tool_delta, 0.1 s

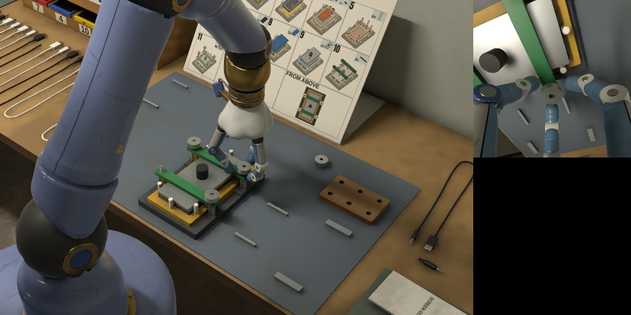R 31 800 909, 1 100 0, 100 -1 3, 36, tips 0 -26 146, 23 13 147, -22 13 146. Base. Camera 865, 1 65 76, 100 -2 0

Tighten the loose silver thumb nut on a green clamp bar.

R500500500500500440499t500500500i500500500m500500500 B500500500
